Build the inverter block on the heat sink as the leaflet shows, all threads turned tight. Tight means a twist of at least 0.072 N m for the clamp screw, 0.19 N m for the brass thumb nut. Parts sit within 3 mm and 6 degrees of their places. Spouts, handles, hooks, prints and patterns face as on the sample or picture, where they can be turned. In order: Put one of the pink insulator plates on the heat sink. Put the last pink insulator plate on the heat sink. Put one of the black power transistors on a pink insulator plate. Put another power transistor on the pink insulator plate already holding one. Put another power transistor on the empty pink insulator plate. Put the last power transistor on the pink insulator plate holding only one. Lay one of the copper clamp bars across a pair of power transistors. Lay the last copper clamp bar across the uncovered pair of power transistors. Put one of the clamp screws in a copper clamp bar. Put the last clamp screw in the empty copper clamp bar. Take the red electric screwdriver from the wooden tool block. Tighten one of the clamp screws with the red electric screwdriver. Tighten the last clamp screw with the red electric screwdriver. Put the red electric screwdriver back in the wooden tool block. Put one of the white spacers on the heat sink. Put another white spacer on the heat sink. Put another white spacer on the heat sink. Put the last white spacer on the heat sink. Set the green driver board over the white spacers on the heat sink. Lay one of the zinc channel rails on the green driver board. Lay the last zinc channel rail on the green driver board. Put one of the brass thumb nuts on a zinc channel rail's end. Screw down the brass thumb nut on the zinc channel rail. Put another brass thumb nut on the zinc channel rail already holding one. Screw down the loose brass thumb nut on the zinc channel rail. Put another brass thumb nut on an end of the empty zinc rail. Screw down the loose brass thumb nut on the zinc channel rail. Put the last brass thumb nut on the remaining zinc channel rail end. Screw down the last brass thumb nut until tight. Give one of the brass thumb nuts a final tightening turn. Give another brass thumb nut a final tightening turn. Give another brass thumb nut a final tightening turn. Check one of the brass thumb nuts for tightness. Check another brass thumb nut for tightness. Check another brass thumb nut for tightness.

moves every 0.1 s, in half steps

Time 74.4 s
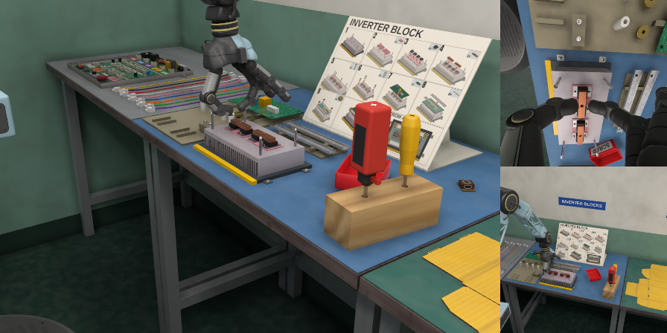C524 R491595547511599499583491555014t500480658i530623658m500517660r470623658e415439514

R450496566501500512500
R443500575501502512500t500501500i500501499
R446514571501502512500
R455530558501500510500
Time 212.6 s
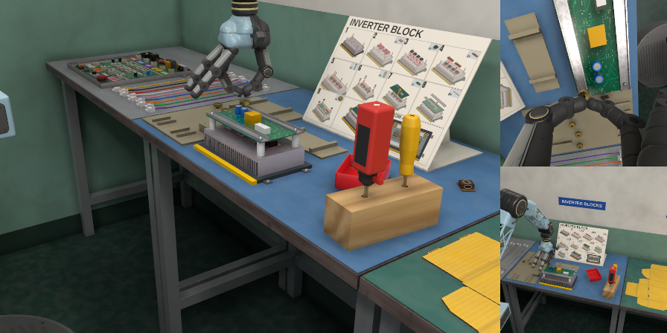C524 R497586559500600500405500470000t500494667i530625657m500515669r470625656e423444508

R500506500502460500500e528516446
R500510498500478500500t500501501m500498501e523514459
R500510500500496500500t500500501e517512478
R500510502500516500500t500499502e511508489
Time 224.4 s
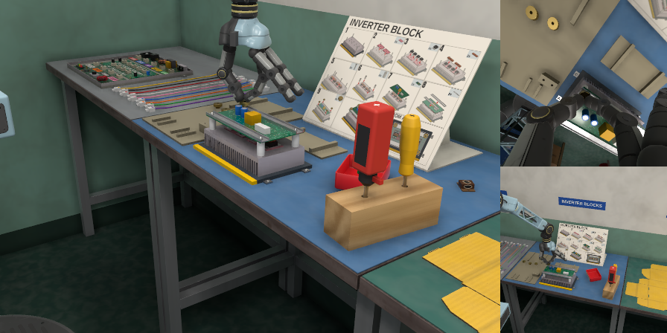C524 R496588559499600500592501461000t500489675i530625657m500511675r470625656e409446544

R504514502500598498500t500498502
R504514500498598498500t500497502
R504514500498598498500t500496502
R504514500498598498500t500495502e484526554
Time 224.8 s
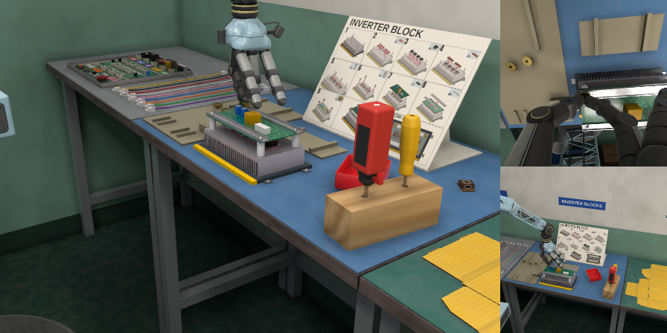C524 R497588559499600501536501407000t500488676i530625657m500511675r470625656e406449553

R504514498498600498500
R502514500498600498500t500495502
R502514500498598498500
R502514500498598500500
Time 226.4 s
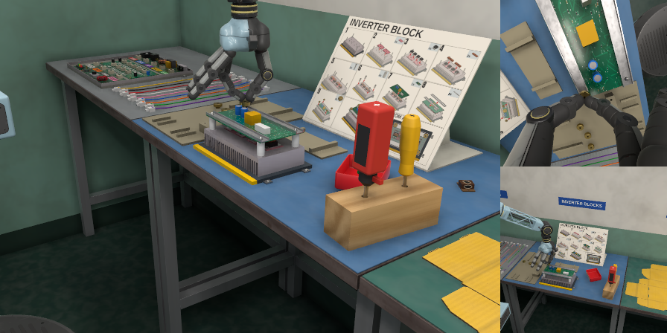C524 R497588559501600500401501485000t500489675i530625657m500511675r470625656e397464578

R500494500t500494503
R498486500498494502500
R500488500500478500500
R500496502500458500500t500501499
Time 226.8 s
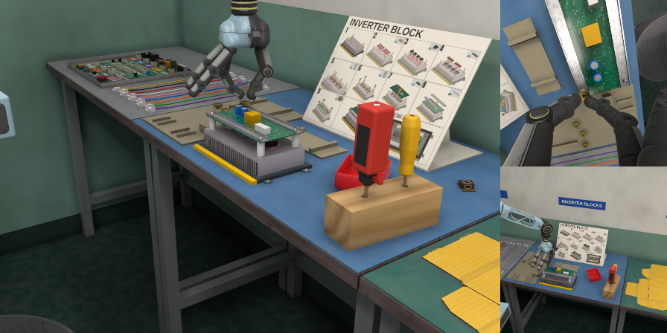C524 R497586559500600500404500474004t500483678i530625657m500511675r470625656e397462576

R500500500500442500500t500503498
R500500500500426500500
R500498498500414500500t500502499
R500498500500408500500
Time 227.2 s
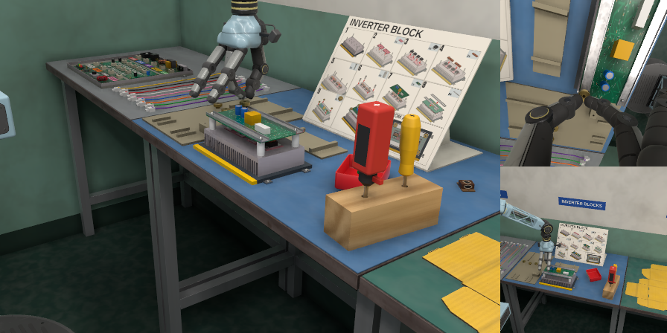C524 R497586559500600500434500425001t500486676i530625657m500511675r470625656e399457569

R500500500500406500500
R500500500500404500500e516478462
R500500500500404502500t500501500
R498500500500404502500
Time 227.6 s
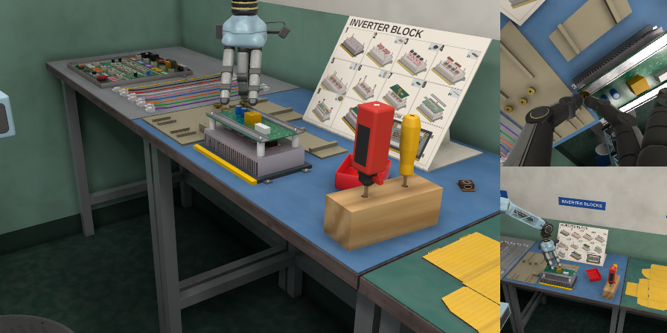C524 R497586559500600499490499400001t500487676i530625657m500511675r470625656e402452561

R500500500502404500500
R500500498502406500500
R500500498502406500500
R500500498500406500500
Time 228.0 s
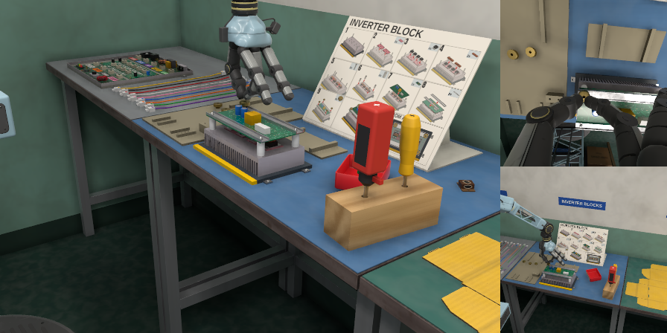C524 R497586559500600500565500424000t500487676i530625657m500511675r470625656e405447551

R500500498500404500500
R500500500500404500500
R500500500500404502500
R500498500502406502500
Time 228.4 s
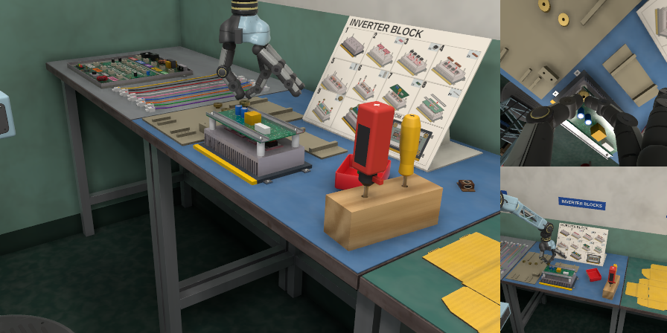C524 R497586559500600500599500486000t500487676i530625657m500511675r470625656e409444542

R500500500502406500500e512492466
R500500498502404500500
R500500500500404500500
R502500498500406500500
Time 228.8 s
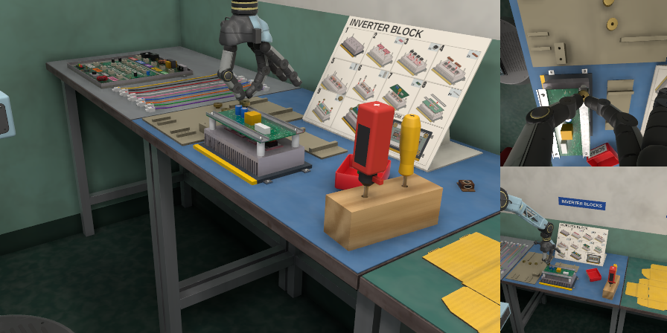C524 R497586559500600500584500555000t500487676i530625657m500511675r470625656e412443535

R500500500500406500500
R500500500500404500500
R500500498500404502500
R500500498500406502500
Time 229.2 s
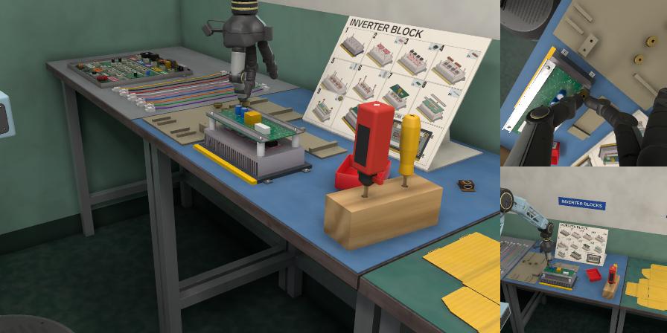C524 R497586559500600500527500596000t500487676i530625657m500511675r470625656e415442527

R500500500502406500500
R498500502502404500500
R500500500500404500500
R500502500500406502500
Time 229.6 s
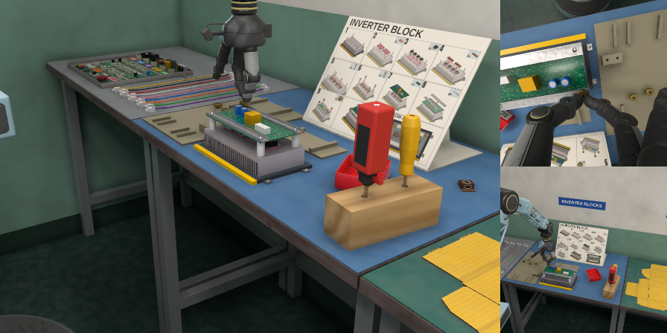C524 R497586559500600500457501590000t500487676i530625657m500511675r470625656e418442519

R500500500500406502500
R500500498502404500500e513504470
R500500500502404500500
R500500500500404500500
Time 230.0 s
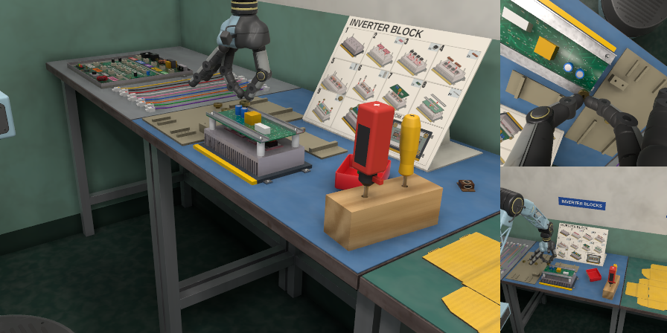C524 R497586559500600500408500540000t500487676i530625657m500511675r470625656e421443512

R502500500500406500500
R500500500502408500500
R500500500502416500500
R500502500500428500500
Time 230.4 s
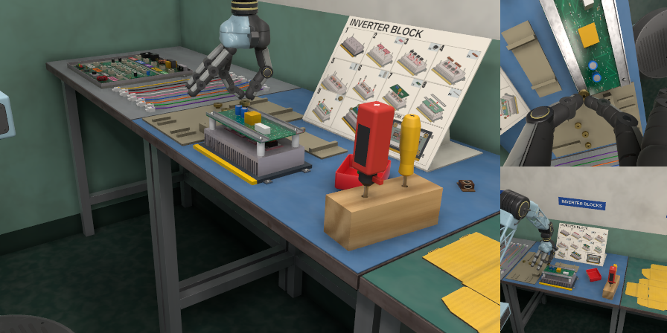C524 R497586559500600500403500475000t500487676i530625657m500511675r470625656e425444504

R500508500500444500500e519512472
R498512502500460502500e524518465
R498514498500480502500e522516469
R500512498500500500500e517512478
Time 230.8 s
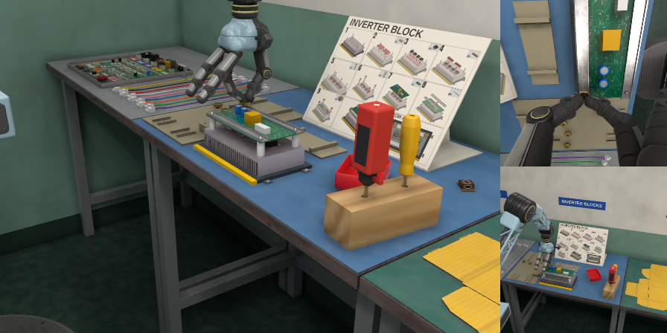C524 R497588559500600500412500452000t500488676i530625657m500511675r470625656e429447498

R498514500500520500500t500499500e511508491
R498516498500538500500t500498501e503504506
R498514498500558502500
R498514498500574502500t500497502
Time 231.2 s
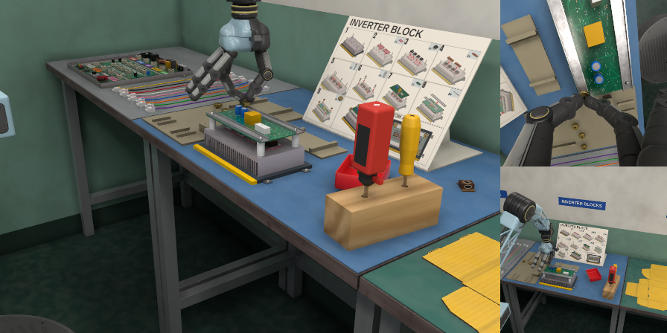C524 R497588559501600501402501482000t500488675i530625657m500511674r470625656e429447498

R498514498498588502500
R498514498498596502500t500498502
R498514500498598502500
R498514498498598502500t500499502
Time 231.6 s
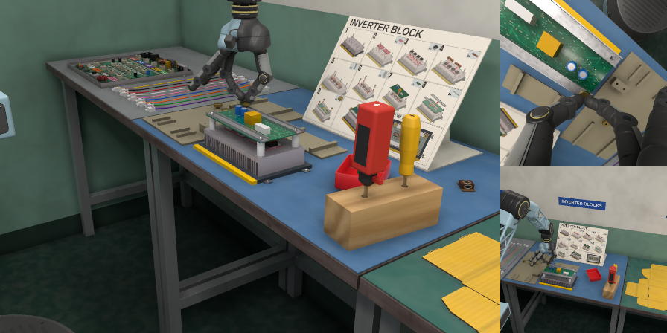C524 R497588559501600500413500549000t500488675i530625657m500511675r470625656e425445506

R496514500500600500500t500499501
R496514500500600500500t500498501
R496514502500598502500t500497501
R496514502500598502500t500497502
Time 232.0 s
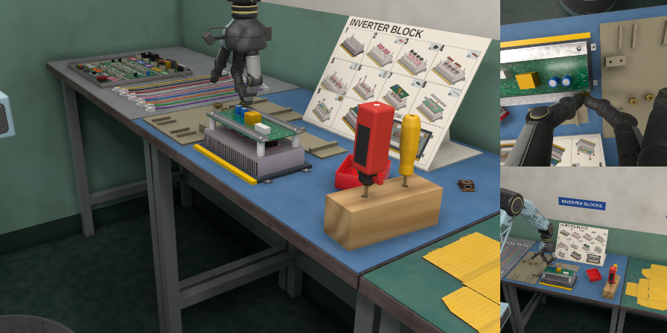C524 R497588558501600500466500594000t500488675i530625657m500510674r470625656e422444514

R496514502500598502500t500496502
R498514502500598502500t500497502
R498514502500598500500t500498502
R498514502500598500500t500499502
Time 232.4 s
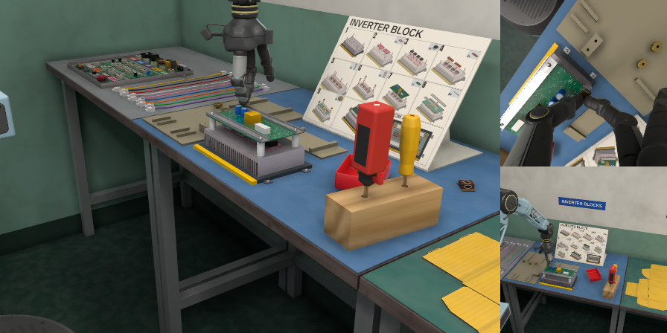C524 R497588558500600499536500593000t500487675i530625657m500510675r470625656e418443522

R498514504500600500500t500500502
R498514504500600500500
R498514504500598500500t500499500
R500514504502598498500
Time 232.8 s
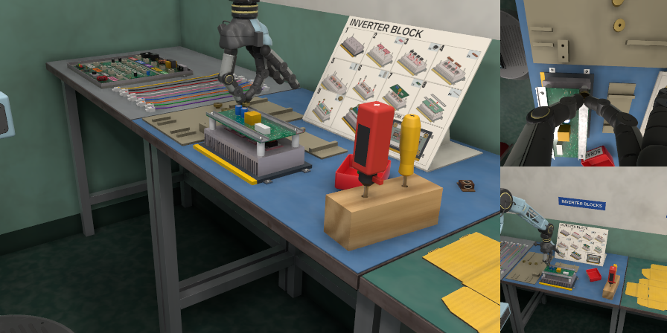C524 R497588558499600499589501546000t500488675i530625657m500510675r470625656e415443530

R502514504502598498500t500498500
R500514504500598498500t500498501
R500514504500598500500t500499501
R500512502500600500500
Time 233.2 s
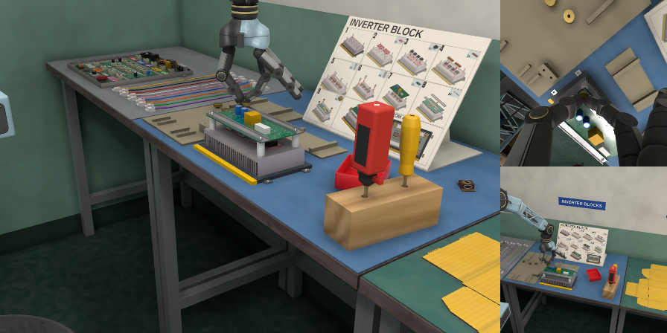C524 R497588558499600500597501476000t500487675i530625657m500510674r470625656e412444537

R502512502500600498500
R502512502498598498500e484516552
R502512502498598498500
R502512502498598498500
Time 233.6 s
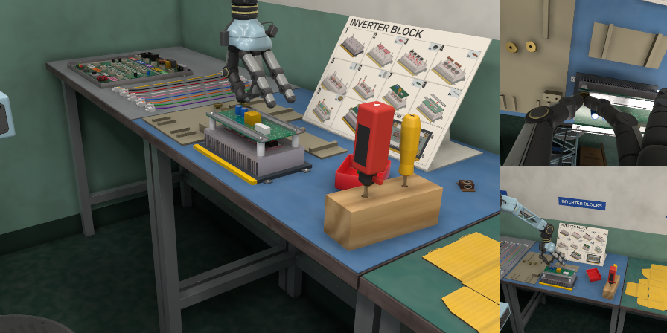C524 R497588559500600500557500418000t500487675i530625657m500510674r470625656e408446546

R502512500500598498500
R502512500500598500500
R502512500498600500500
R502512500498600500500
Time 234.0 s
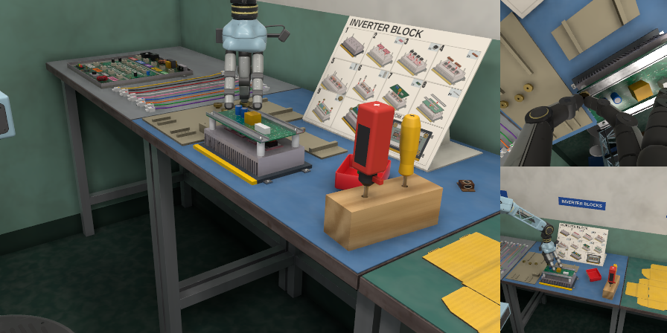C524 R497588559500600501489501401000t500488675i530625657m500510674r470625656e405449555

R502512500498598500500
R502512500498598500500
R502512500498598500500
R502512498498598500500e485538558
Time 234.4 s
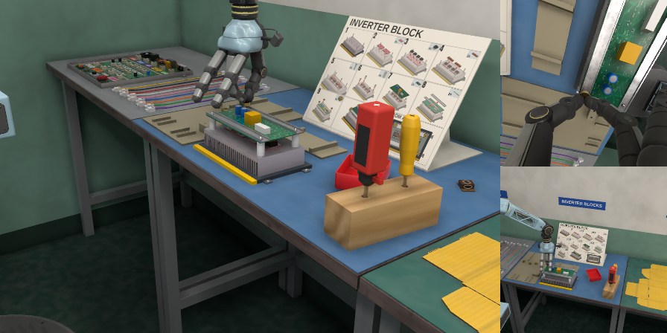C524 R497588559500600501427500432000t500488675i530625657m500510674r470625656e402454564

R500512498498590500500e484544564
R500510500498578500500t500499501e487540556
R500510500498562500500
R500510498498546500500
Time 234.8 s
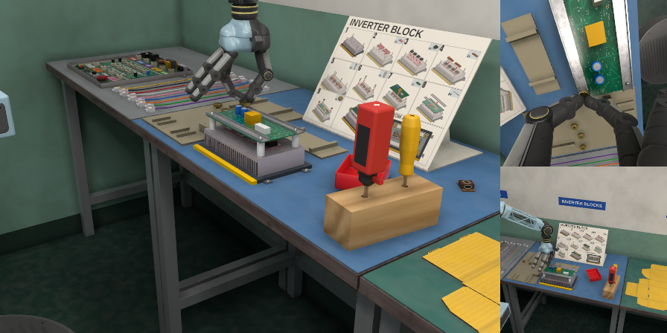C524 R497588559500600500403500477000t500488675i530625657m500510674r470625656e399461574

R500510498500526500500
R500510500500510500500
hold
hold
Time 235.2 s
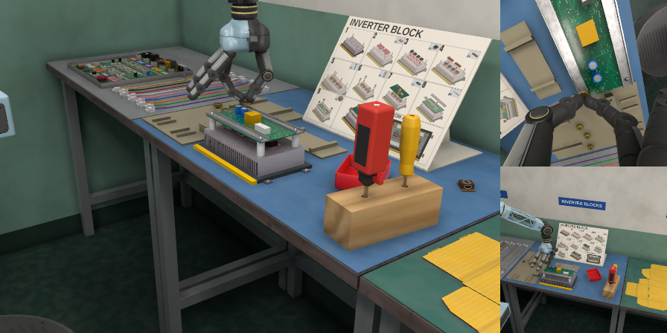C524 R497588559501600500401501484000t500488675i530625657m500510674r470625656e398462575

R500498500
R500488500500500502500
R500488500500486500500
R500492500500468500500
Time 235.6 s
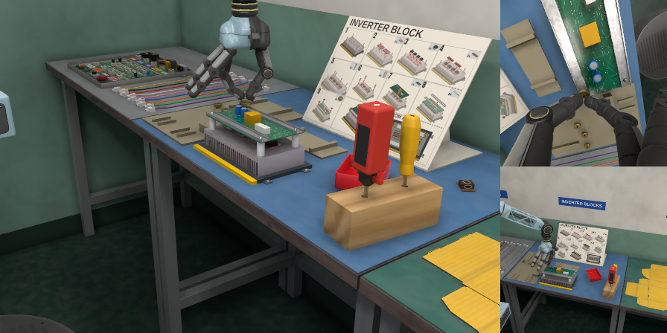C524 R497587559500600500403500477001t500487676i530625657m500511675r470625656e398461574

R500498500500448500500
R500500500500432500500
R500498500500418500500
R500498500500408500500
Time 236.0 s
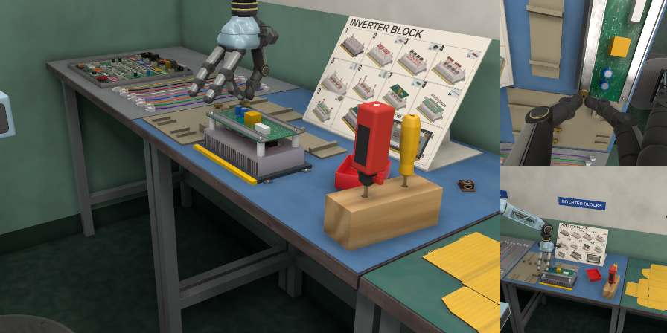C524 R497587559500600500429500430001t500487676i530625657m500511675r470625656e400456568

R500500500502406500500
R500500500502406500500
R500498500500404500500
R500500502500404500500
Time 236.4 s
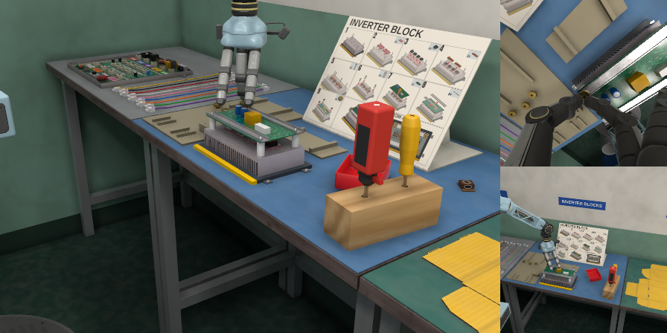C524 R497587559500600500492500400001t500487676i530625657m500511675r470625656e403450558

R500500500500404500500
R500500498500404500500
R500500498500406500500
R500500498502406502500e514488464
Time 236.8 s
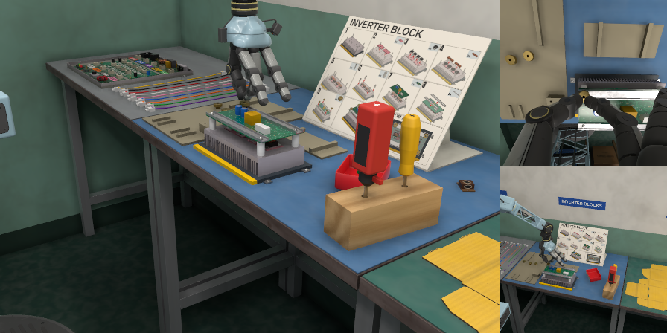C524 R497587559500600500560499420001t500487676i530625657m500511675r470625656e406447549

R500500498502406502500
R500500500500404500500
R500500500500404500500
R500500500502406500500
